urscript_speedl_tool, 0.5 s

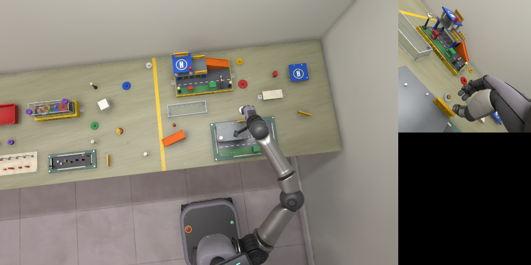R 205 1183 268, 0 100 0, -11 0 99, 18, tips 12 24 104, 19 54 105, 5 54 105, -9 34 55. Base. Camera 1319, 0 99 16, 100 0 0

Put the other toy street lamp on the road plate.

speedl(in_tool([0.000, -0.001, 0.000, 0.00, 0.00, 0.00]), a=5)
rq_move(200)
set_thumb([0.000, 0.000, 0.000])
set_index([0.000, 0.000, 0.000])
set_middle([0.000, 0.000, 0.000])
set_ring([0.000, 0.000, 0.000])
set_base([0.040, 0.064, 0.043])
